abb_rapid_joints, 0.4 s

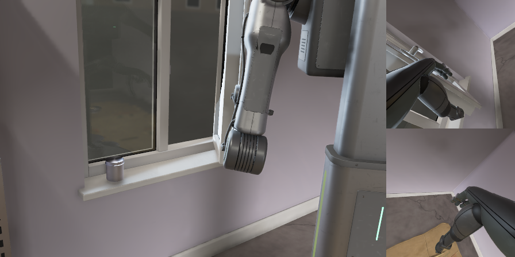R joints 34 54 99 50 -92 17, 687 -493 515, -1 0 -100, 100 0 -1, 114, tips 18 -13 147, 25 124 148, 5 125 149, -15 125 145, -33 123 122. L joints -23 7 135 10 -49 -18, 443 318 266, 45 16 -88, -88 24 -41, 96, tips 18 2 148, 28 -113 149, 8 -112 149, -12 -48 79, -26 -47 71. Torso joints 784. Camera -957 330 635, 95 14 -28, 15 -99 4
T_ROB_R: MoveAbsJ [34.2,53.6,99.3,50.1,-91.8,16.7], vmax, fine, tool0;
T_ROB_R: g_MoveTo 114.2;
T_ROB_R: Set_thumb [17.7,-12.6,147.0];
T_ROB_R: Set_index [25.1,124.1,148.4];
T_ROB_R: Set_middle [4.7,124.6,149.1];
T_ROB_R: Set_ring [-14.9,125.1,144.7];
T_ROB_R: Set_little [-33.4,123.0,122.4];
T_ROB_L: MoveAbsJ [-23.2,7.3,134.9,10.4,-48.9,-18.3], vmax, fine, tool0;
T_ROB_L: g_MoveTo 96.2;
T_ROB_L: Set_thumb [18.1,1.5,147.7];
T_ROB_L: Set_index [28.3,-112.6,149.3];
T_ROB_L: Set_middle [7.7,-112.3,149.2];
T_ROB_L: Set_ring [-11.6,-48.0,78.6];
T_ROB_L: Set_little [-25.7,-46.8,70.6];
Set_torso [784.4];

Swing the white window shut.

T_ROB_R: MoveAbsJ [34.1,53.7,99.5,50.2,-91.8,16.9], vmax, fine, tool0;
T_ROB_L: MoveAbsJ [-17.0,7.2,135.4,-0.9,-48.0,-17.5], vmax, fine, tool0;
T_ROB_L: g_MoveTo 96.1;
T_ROB_L: Set_thumb [18.1,0.7,147.7];
T_ROB_L: Set_index [28.0,-112.8,149.3];
T_ROB_L: Set_middle [7.7,-112.8,149.0];
T_ROB_L: Set_ring [-11.6,-48.0,78.8];
T_ROB_L: Set_little [-25.5,-46.8,70.6];
